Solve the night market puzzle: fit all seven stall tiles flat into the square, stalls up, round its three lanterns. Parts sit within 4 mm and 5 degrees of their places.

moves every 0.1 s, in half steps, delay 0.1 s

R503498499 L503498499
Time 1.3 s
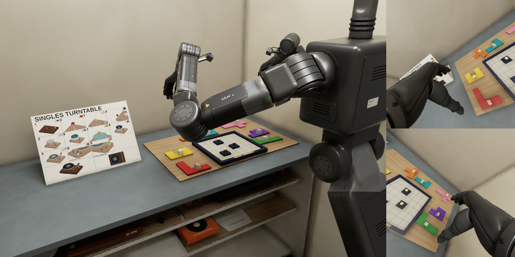C523 R584587604500600500448500586096t515488623i521606624m504606625r487607622l472604602e645598568 L482585547500600500552500414096t515512623i521394624m504394625r487393622l472396602e492576458

B501501503
B502503511
B505506522
B507510534
B510513544
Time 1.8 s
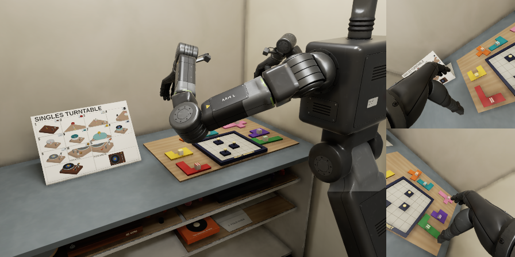C523 R577587602500600500445500583096t515488623i521606624m504606625r487607622l472604602e641598569 L478585542500600500555500417096t515512623i521394624m504394625r487393622l472396602e491576455

B511516555
B513519563
B514521570
B515523575
B516524581
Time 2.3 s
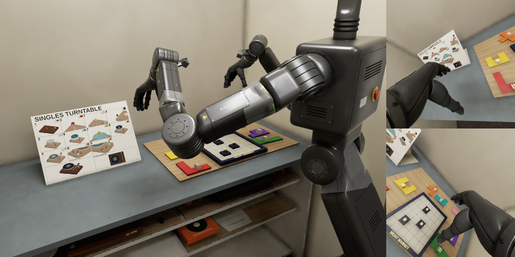C523 R540587592500600500428500570096t515488623i521606624m504606625r487607622l472604602e612598572 L455586511500600500572500430096t515512623i521394624m504394625r487393622l472396602e487576431

B517525583
B517525584
B516524582
B515524580
B515523577
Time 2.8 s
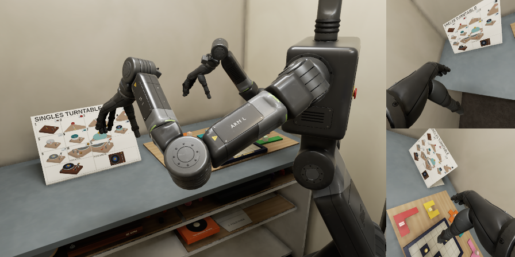C523 R494587564501600500411501546096t515488623i521606624m504606625r487607622l472604602e569598567 L437586462500600500589500454096t515512623i521394624m504394625r487393622l472396602e492576395

B514521570
B513518564
B511516555
B510513545
B508511536
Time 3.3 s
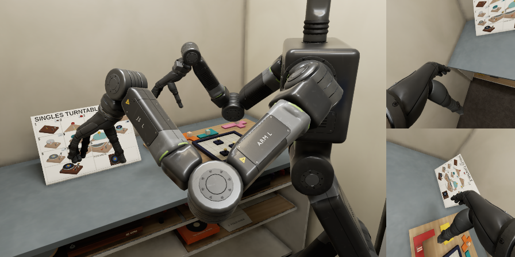C523 R466587533501600500403501524096t515488623i521606624m504606625r487607622l472604602e537598553 L434586421500600500597500476096t515512623i521394624m504394625r487393622l472396602e503576367

L503496503 B505507524
B502503512
hold
hold
hold
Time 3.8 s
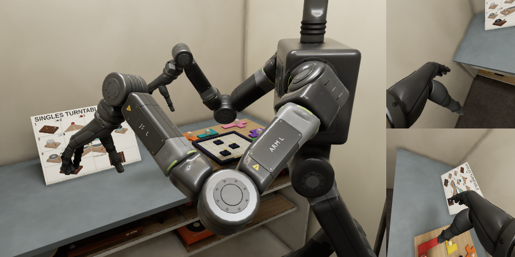C523 R460587525500600500402500518096t515488623i521606624m504606625r487607622l472604602e527598547 L435585411500600500598500482096t515512623i521394624m504394625r487393622l472396602e508576359

hold
hold
hold
hold
hold
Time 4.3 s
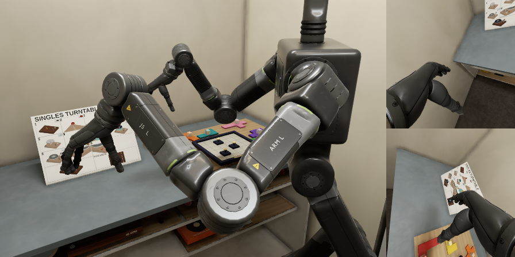C523 R460587525500600500402500518096t515488623i521606624m504606625r487607622l472604602e527598547 L435586411500600500598500482096t515512623i521394624m504394625r487393622l472396602e508576360

hold
Rm500498500
Ri498500500m500481499r500489501l500498501
Ri496500500m500456485r500458494l502476507
Ri495500500m502446462r502437467l506446496
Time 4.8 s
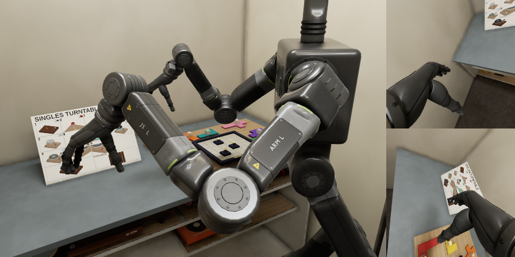C523 R460587525500600500402500518091t515488623i519605624m504582622r487588622l472596606e527598547 L435585411500600500598500482096t515512623i521394624m504394625r487393622l472396602e508576360

Rm502461457r503451448l507440468
Ri498500500m502484471l505464455
Rl501491466
Rm500499494l500501485
Ri500499500m500500495r500501495l500501494
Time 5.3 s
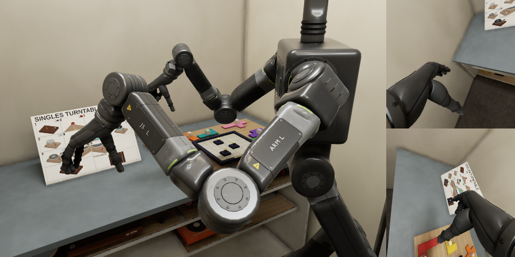C523 R460587525500600500402500518072t515488623i515605624m506543579r490539571l479538563e527598547 L435585411500600500598500482096t515512623i521394624m504394625r487393622l472396602e508576360

R504502506500498500500t500506502i500494502
R507510511500496500500t500511501i500489501
R512530530500490500500t500511501i500485501
R519556552500482500500t500511500i500489500
R526578574500474500500t500511500i500490500
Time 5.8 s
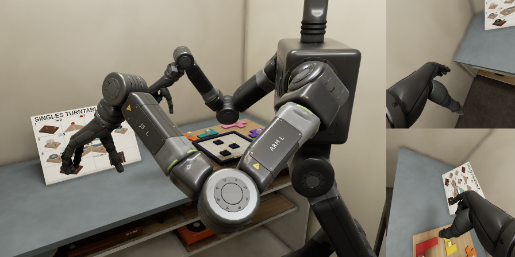C523 R462593530501600500401501511051t515501625i515589626m506544574r490540566l479539560e534602551 L435586411500600500598500482096t515512623i521394624m504394625r487393622l472396602e508576360

R529590583499470502500t500511500i500489500
R531596588499468502500t500511500i500489500
R532596587500468500500t500510500i500489500
R532596587500468500500t500510500i500495500
R530596586500468500500t500509500i500495500
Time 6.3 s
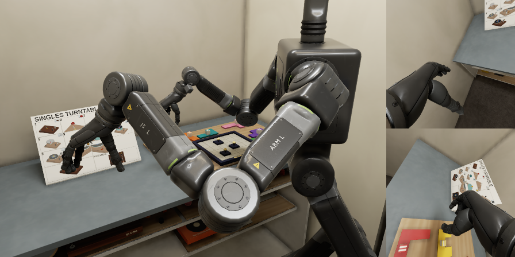C523 R468615549500600500401500486028t515516625i515574626m506543574r490540566l479539560e553608562 L435585411500600500598500482096t515512623i521394624m504394625r487393622l472396602e508576360

R531596588499468502500t500502499i500493499
R529596588499466502500t501512497i502482496m500500497r500500497l500500498e553496524
R529590581500468500500t500501500i500498500m500500501r500501500l501500500e536494518
R526580572500472500500t500508499i500496499m500500499r500500499l500500499
R520564555502480501500t499496501i498509501m500500502r500500501l500500501
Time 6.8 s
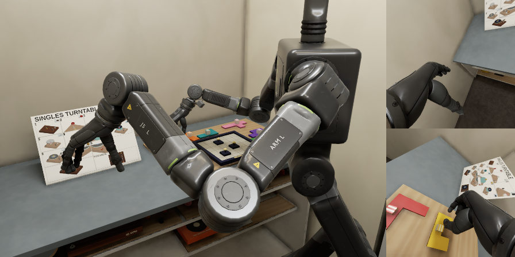C523 R475639571500600499409500459013t516526624i516564624m506543573r490540565l479539559e569608570 L435585412500600500598500482096t515512623i521394624m504394625r487393622l472396602e508576360

R512550530502488501500i499506501m500500501
R507536511
R502528501
R503516499
R501506498
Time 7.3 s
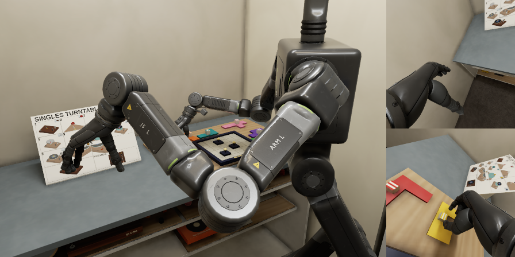C523 R477651577500600500412500453019t515523624i515570625m506543574r490540566l479539559e571607571 L435585411500600500598500482096t515512623i521394624m504394625r487393622l472396602e508576360

R502500501
hold
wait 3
R503496499
R503494499
hold
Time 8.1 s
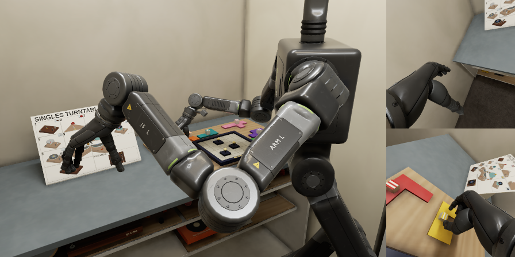C523 R477651577500600500412500453019t515523624i515570625m506543574r490540566l479539559e571607571 L435585411500600500598500482096t515512623i521394624m504394625r487393622l472396602e508576360

hold
R502500501
R500512500
R497526501i500499500
R498534499499498502500t500505499i500495499m500500499
R500530500t500502500i499498500m500501500
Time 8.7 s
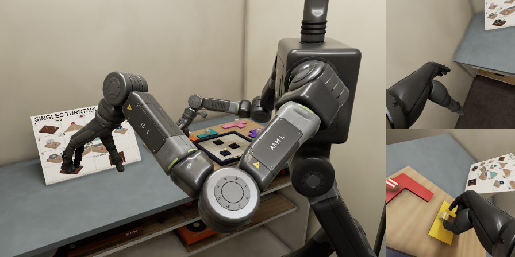C523 R477653577500600500412500453019t515523624i515570625m506543574r490540566l479539559e570608570 L435585411500600500598500482096t515512623i521394624m504394625r487393622l472396602e508576360

R503522499t500504500i499496500m500501500
R503512499i500496500m500500501
Rt500503500i500495500
R502500501t500503500i500495500
Rt500503500i500495500
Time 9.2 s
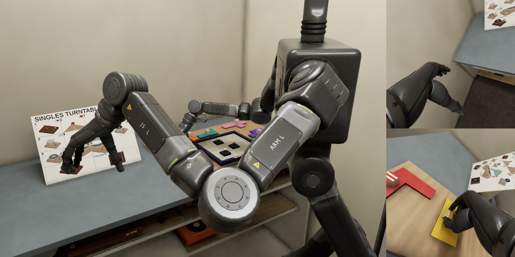C523 R476659577499600500412499452011t515528624i515564625m506544575r490540566l479539559e570609569 L435585411500600500598500482096t515512623i521394624m504394625r487393622l472396602e508576360

Rt500502500i500497499m500500499
Rt501507498i501492497m500500498r500500499l500500499
Rt501513496i502488495m500500497r500500497l501500497
Rt501514496i502487496m500500497
R501488498t501514496m500500497r500500497l501501497
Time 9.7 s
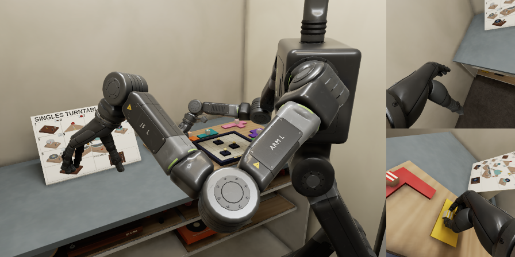C523 R476659577499600500412499452009t515529624i515561625m506544573r490540564l479539558e570609569 L435585411500600500598500482096t515512623i521394624m504394625r487393622l472396602e508576360

R501472498m500500497r500500497
R503450499500502500500i502487496m500500497r500500497l500500498
R506432500500504500500m500500497r500500497l500500498
R520432497500518500500
R540448491500538500500m500500497r500501497l500501498e555512495
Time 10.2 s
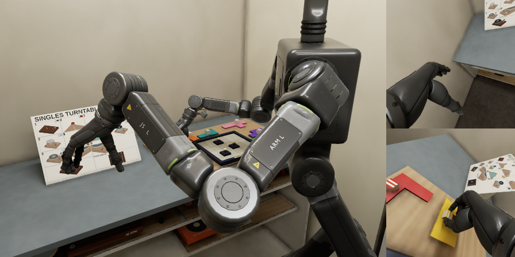C523 R477650577499600500412499453008t515529624i515561625m506544568r491540560l479540554e571607571 L435585411500600500598500482096t515512623i521394624m504394625r487393622l472396602e508576360

R561474485500558500500e579528472
R575490481500574500500m500500497l500501498e592538449
R582496482502582501500m500500497r499501499e589542427
R586498481502586501500e576544407
R586498481503588499500e562544391
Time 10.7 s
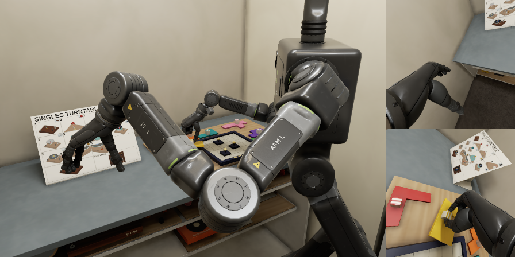C523 R492644574499600501400499502008t515529624i515561625m507544564r490541557l478541551e590614562 L435585411500600500598500482096t515512623i521394624m504394625r487393622l472396602e508576360

R586500481501588498500m500501499r500502499l500501500e546538383
R584500480501586498500e533528389
R584500480501584496500e536510428
R572502484501574496500e531500463
R555504489501558496500e521498478
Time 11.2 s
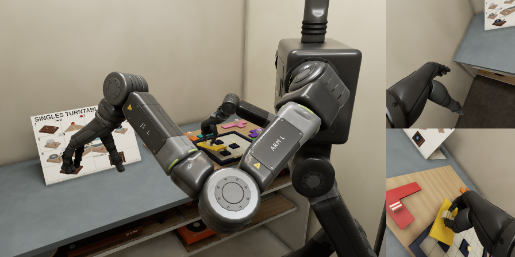C523 R513643569501600502429499570009t515529624i515561625m507545562r490543556l478542551e603622537 L435585411500600500598500482096t515512623i521394624m504394625r487393622l472396602e508576360

R533516493499534497500e513498494
R514532497499516497500e514496507
R503540499
R500536500
R500522500
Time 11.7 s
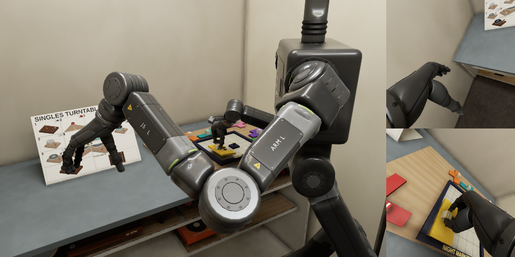C523 R522648568502600502452499588009t515529624i515561625m507545562r490543556l478542551e608620535 L435585411500600500598500482096t515512623i521394624m504394625r487393622l472396602e508576360

R500510500
hold
hold
hold
Rt503514497
hold
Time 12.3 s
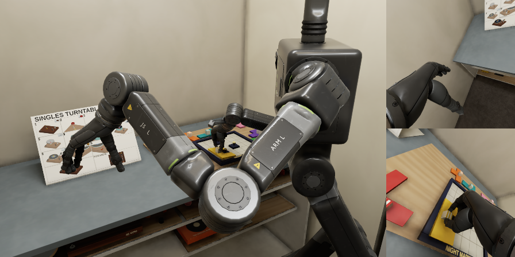C523 R522652567503600502452499588009t514529624i515561625m507545562r490543556l478542551e609620534 L435585411500600500598500482096t515512623i521394624m504394625r487393622l472396602e508576360

R497500501
hold
R499500502
hold
hold
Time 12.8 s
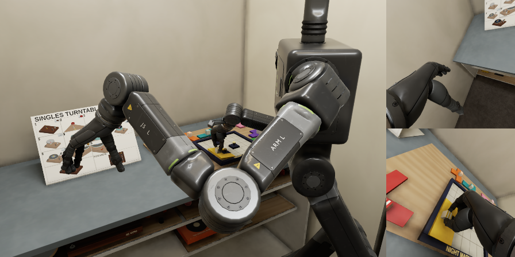C523 R521652567503600502452500588009t516530624i515561625m507545562r490543556l478542551e609621534 L435585411500600500598500482096t515512623i521394624m504394625r487393622l472396602e508576360

R499492502501500496500
R499484502505500493500
R497488501506500489500
R498496499507500486500
R496502500507500486500
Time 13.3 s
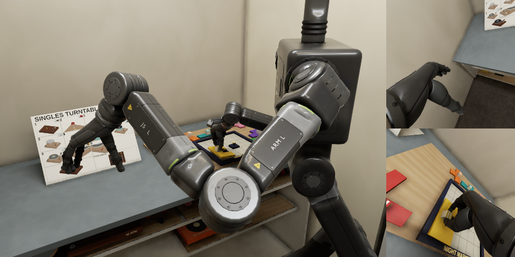C523 R521650568507600504452499588009t516530624i515561625m507545562r490543556l478542551e606621535 L435585411500600500598500482096t515512623i521394624m504394625r487393622l472396602e508576360

R497502501505500487500
R499500502503500493500
hold
R500498500
Rt500513496
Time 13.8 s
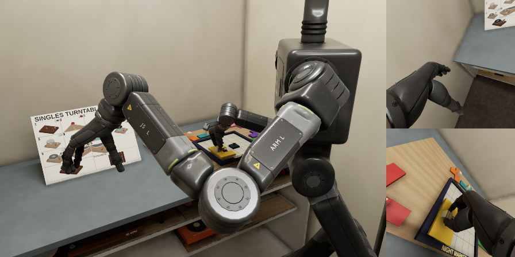C523 R521650568515598509452500588009t516530624i515561625m507545562r490543556l478542551e602622536 L435585411500600500598500482096t515512623i521394624m504394625r487393622l472396602e508576360

hold
R500502500501498498500
R500506500501496496500
R500508500501496496500
R500506500
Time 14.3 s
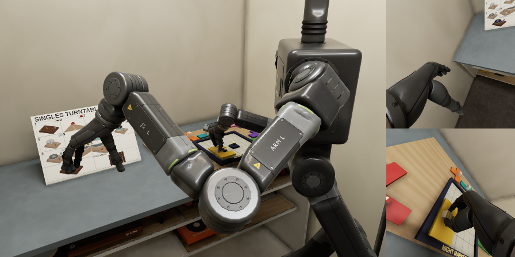C523 R521651568517598509451500587009t515530624i515561625m507545562r490543556l478542551e602622536 L435585411500600500598500482096t515512623i521394624m504394625r487393622l472396602e508576360

R500506500
R500506500
R500506500
R501506503
hold
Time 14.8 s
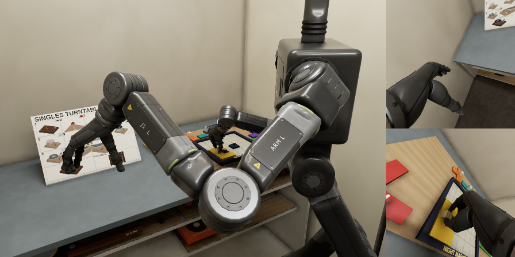C523 R521653567517598510450500587009t515530624i515561625m507545562r490543556l478542551e602622536 L435585411500600500598500482096t515512623i521394624m504394625r487393622l472396602e508576360

hold
R500498500
hold
hold
R500502500
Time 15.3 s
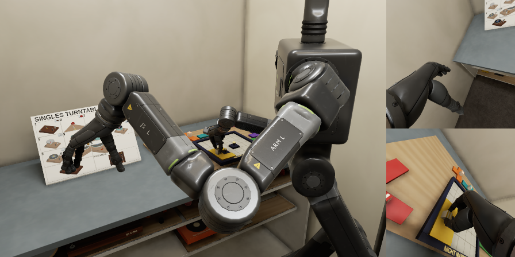C523 R521653568517598510450500587009t515530624i515561625m507545562r490543556l478542551e603622536 L435585411500600500598500482096t515512623i521394624m504394625r487393622l472396602e508576360

R500504500502502501500
R500506500
R500506500t501510497i502490497
Rt500503499i500497499
R500504500t500499500i500501500
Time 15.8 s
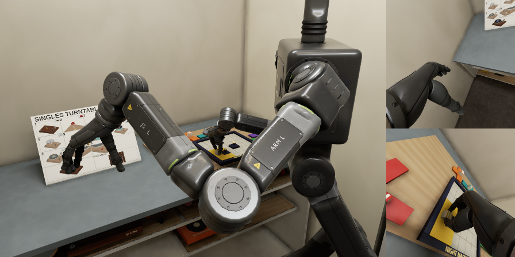C523 R521654567517598511451499587009t515529624i516562625m507545562r490543556l478542551e603622535 L435585411500600500598500482096t515512623i521394624m504394625r487393622l472396602e508576360

Rt500499500i500501500
R501500503t500498500i500501500
R501496503t500498500i500502500
R501494503t500498500
R500488500t500495500i500506500m500500502r500499502l500499501
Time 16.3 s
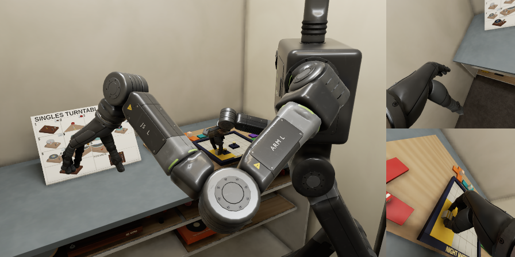C523 R521655567517598510451499587013t515527624i515564626m507545562r490543556l478542551e603622535 L435585411500600500598500482096t515512623i521394624m504394625r487393622l472396602e508576360

R500480500t500497500m500499507r500498506l501498505
R501470503m500498508r500499504l500499503e494498511
R506464507500504500500m500499508r500497504l501499505e493498512
R525466518497518501500r500498504
R550474532497536503500l501499503
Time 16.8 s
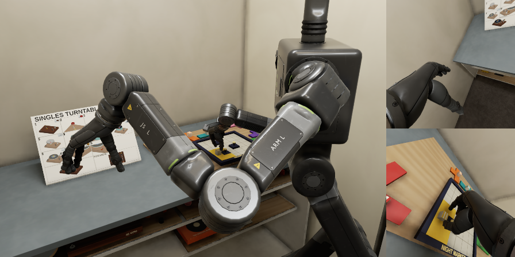C523 R522648568517598510453499588018t515523624i515570626m507543572r490540562l479540556e602622537 L435585411500600500598500482096t515512623i521394624m504394625r487393622l472396602e508576360

R582486550497560507500m499500502l500500502e523498483
R604494565499576508500r500501502l500500501e534492494
R618498572498586510500m500500501l500500501e533492487
R619500575501588509500e518498475
R621502575501590509500e505504470
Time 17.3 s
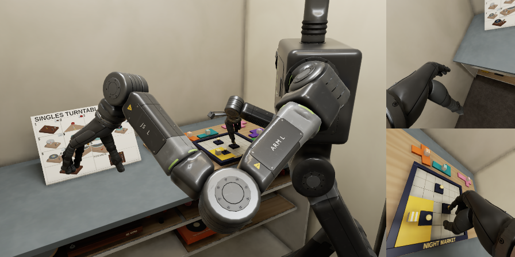C523 R542646580513599500502500600018t515523624i515570626m506543574r490540565l479540559e608621534 L435585411500600500598500482096t515512623i521394624m504394625r487393622l472396602e508576360

R620502573504588508500e493506478
R622500574505588508500e485506490
R619500570506586507500e478506502
R610500567507582505500e464508510
R592502556506570502500e462508516
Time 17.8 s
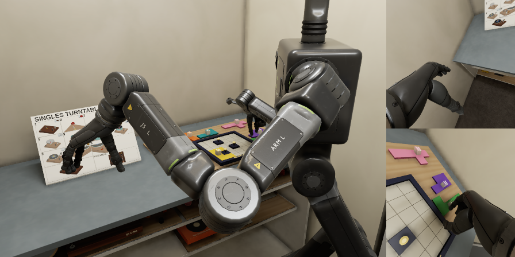C523 R575646600501600497576501565018t515523624i515570626m506543574r490540566l479540559e604622530 L435585411500600500598500482096t515512623i521394624m504394625r487393622l472396602e508576360

R562512538504548501500
R533520521504524500500
R512524509503508499500
R502522501
R500514500
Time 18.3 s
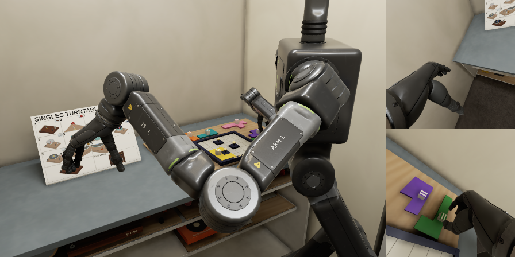C523 R586649607499600500592501540018t515523624i515570626m506543574r490540566l479540559e600623531 L435585411500600500598500482096t515512623i521394624m504394625r487393622l472396602e508576360

hold
hold
hold
R498510499
R498522499t500501500i499499500
R500532500t500504499i500495499
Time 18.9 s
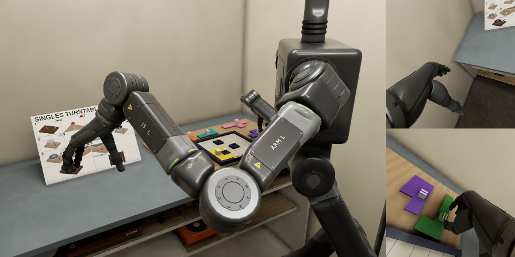C523 R586652607500600500591500540018t515523624i515570626m506543574r490540566l479540559e600623530 L435585411500600500598500482096t515512623i521394624m504394625r487393622l472396602e508576360

R499530502t500502500i500497500
R500522500t500504500i500495500
R500512500i500496500
R500506500t500503500i500495500
Rt500503500i500495500
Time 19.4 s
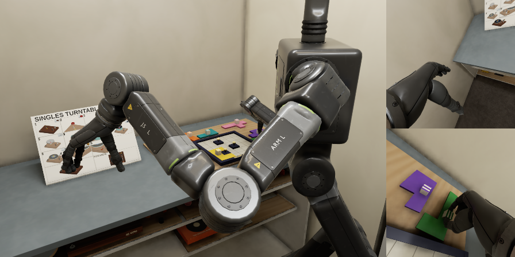C523 R586658607500600500591500540011t515528624i515565625m507543574r490540566l479540559e600624528 L435585411500600500598500482096t515512623i521394624m504394625r487393622l472396602e508576360

Rt500501500i500499500
Rt501504499i501495498
Rt501510498i502490497m500500497r500500497l500500498
Rt501514496i502486495l501500497
Ri502487496m500500497r500500497
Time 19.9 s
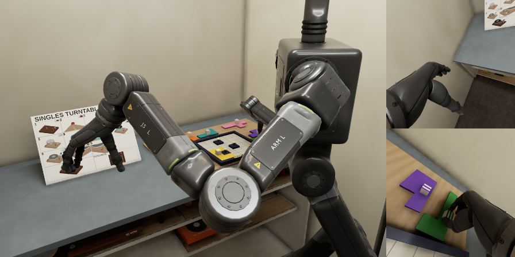C523 R586659607500600500591500540008t515529624i516562625m507543572r490540564l478540558e600624528 L435585411500600500598500482096t515512623i521394624m504394625r487393622l472396602e508576360

R500490500t501514496i502486496m500500497r500500497l501501498
R500474500m500500497r500500497l500500498
R500452500m500500497r500500497l500500498e507498515
R497434501500496500500e511496523
R490434498500482500500m500500497r500501497l500501498e519494518
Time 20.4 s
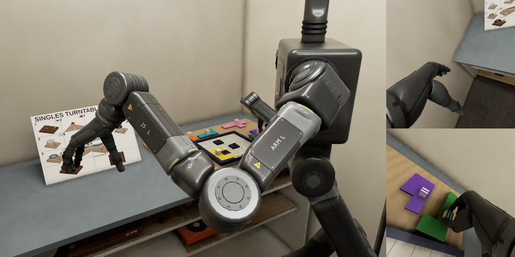C523 R586652607500600500591500541008t515530624i516561626m507544568r490540560l479540555e600623530 L435585411500600500598500482096t515512623i521394624m504394625r487393622l472396602e508576360

R479450494500460500500e532490501
R466472489500438500500m500500497l500501498e551488485
R457488488500422500500m500500497r499501499l500501498e566482478
R454496487502412501500e584472482
R452498486501408503500m500501499r500501499e595460493
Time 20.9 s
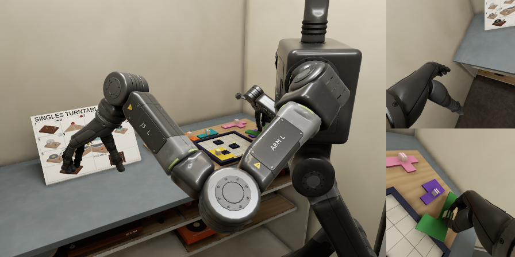C523 R577643605500600500557500582008t515530624i516561626m507544563r490542557l478542551e614619529 L435585411500600500598500482096t515512623i521394624m504394625r487393622l472396602e508576360

R450500485499406502500e594452501
R450500485499408502500e586446511
R449498487501410503500r499501499e580442521
R449500487501410503500
R455500489499420502500
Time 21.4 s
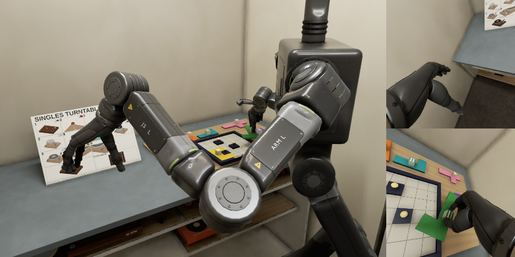C523 R566643601500600500489500599008t515530624i515561626m507545563r490542556l478542551e632609531 L435585411500600500598500482096t515512623i521394624m504394625r487393622l472396602e508576360

R467504492499438502500
R480514497499462504500
R492530499499484502500
R496536500
R497534501
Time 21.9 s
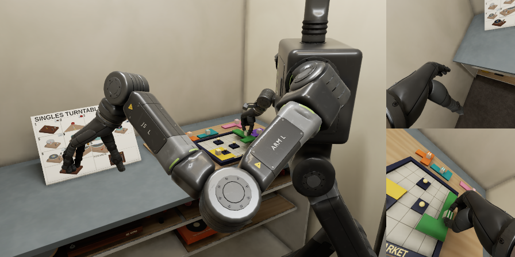C523 R560648600499600499452500588008t515530624i515561626m507545563r489543556l478542551e640600538 L435585411500600500598500482096t515512623i521394624m504394625r487393622l472396602e508576360

R497522501
hold
R500502500
hold
hold
R499502502501500503500
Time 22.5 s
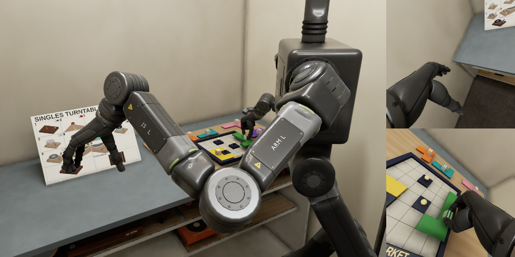C523 R560652600499600499452500588008t515530624i515561626m507545563r489543556l478542551e639601536 L435585411500600500598500482096t515512623i521394624m504394625r487393622l472396602e508576360

R501506503503500503500
R501508503
R499506502
R497504501
R500506500
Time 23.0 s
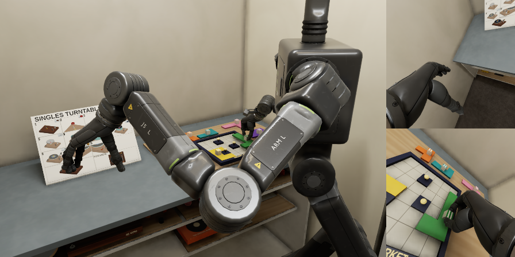C523 R561653600497600501452498588008t515530624i515561626m507545563r489543556l478542551e639602535 L435585411500600500598500482096t515512623i521394624m504394625r487393622l472396602e508576360

R500506500
R500506500
hold
hold
hold
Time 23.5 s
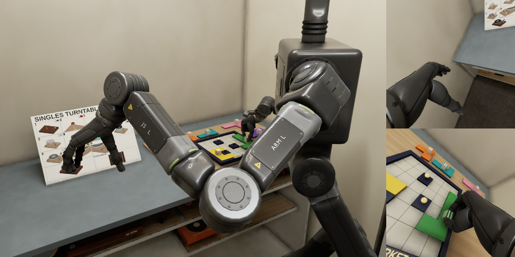C523 R561655600497600501452498588008t515530624i515561626m507545563r489543556l478542551e639602534 L435585411500600500598500482096t515512623i521394624m504394625r487393622l472396602e508576360

R499502502
R500504504499502502500
R500504504
R501504503t501510498i501490497
R500504500t500504499i500496499
R500504500t500499500i500501500
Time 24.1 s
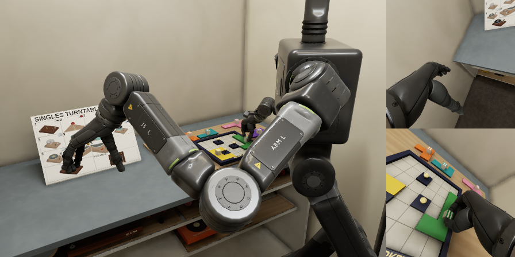C523 R561656600496600500453498588009t515529624i515561626m507545563r489543556l478542551e639602534 L435585411500600500598500482096t515512623i521394624m504394625r487393622l472396602e508576360

Rt500499500i500501500
Rt500498500i500502500
R499498502t500498500i500502500
R499494502
R498486499t500495500i500506500m500499503r500498502l500499501
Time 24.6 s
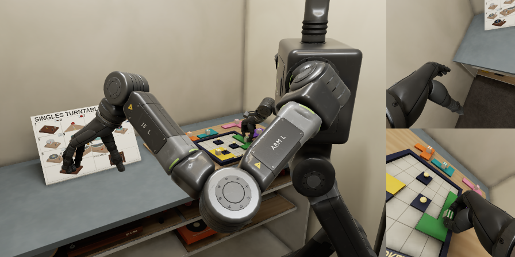C523 R561656601496600500453498588013t515527624i515565626m507545563r489543556l478542551e639602534 L435585411500600500598500482096t515512623i521394624m504394625r487393622l472396602e508576360

R498478499t500497500m500500504r500498506l500500503
R499464502m500500506r500500505l500499504
R500458504500504500500m499500506r500500503l501497504
R507460511499518497500m499500506r500500502l501498505
R514470525499534497500m500499504r500500502
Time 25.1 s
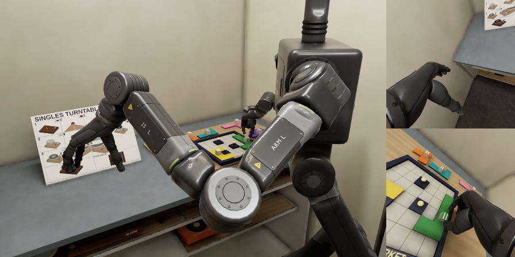C523 R561649601496600500455498589019t515523624i515570626m506544571r490541561l478539556e640601535 L435585411500600500598500482096t515512623i521394624m504394625r487393622l472396602e508576360

R526484540499554497500m500500502r500500502e460538493
R534494551501570498500m500500501r500500502l500500501e442548495
R537500555501580498500m500500501r500500502e428554503
R538500557499584497500e420552515
R540500558499584497500e417544529
